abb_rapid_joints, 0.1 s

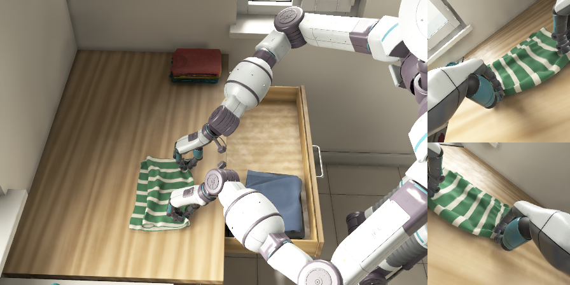R joints 84 46 -92 99 27 -58 78, 755 -181 135, 5 0 -100, 100 -5 5, 0, tips 23 53 151, 30 70 153, 6 67 152. L joints 70 31 -71 95 21 -68 64, 762 38 135, 4 -1 -100, -100 4 -4, 0, tips 23 -53 151, 29 -72 154, 6 -69 152. Torso joints 496. Base. Camera 682 1061 1618, -1 -67 -74, -100 1 1
T_ROB_R: MoveAbsJ [84.3,45.7,-92.1,99.1,26.8,-57.6,78.0], vmax, fine, tool0;
T_ROB_R: g_MoveTo 0.0;
T_ROB_R: Set_thumb [22.8,53.1,150.6];
T_ROB_R: Set_index [30.2,69.8,153.4];
T_ROB_R: Set_middle [6.1,66.9,152.4];
T_ROB_L: MoveAbsJ [69.6,30.7,-71.0,94.6,20.8,-67.5,63.5], vmax, fine, tool0;
T_ROB_L: g_MoveTo 0.0;
T_ROB_L: Set_thumb [23.0,-52.7,150.6];
T_ROB_L: Set_index [29.2,-71.9,153.5];
T_ROB_L: Set_middle [5.8,-68.6,152.2];
Set_torso [495.8];
Set_base [0.0,0.0,0.0];

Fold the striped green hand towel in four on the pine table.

T_ROB_R: MoveAbsJ [84.2,45.6,-92.1,98.9,26.8,-57.6,78.0], vmax, fine, tool0;
T_ROB_R: Set_thumb [24.8,77.2,139.6];
T_ROB_R: Set_index [29.2,50.9,145.4];
T_ROB_R: Set_middle [6.3,61.5,150.1];
T_ROB_L: MoveAbsJ [69.6,30.7,-71.1,94.4,20.8,-67.5,63.5], vmax, fine, tool0;
T_ROB_L: Set_thumb [25.6,-78.8,139.1];
T_ROB_L: Set_index [29.0,-51.7,145.9];
T_ROB_L: Set_middle [6.2,-61.9,149.9];
Set_base [0.0,-0.1,0.0];
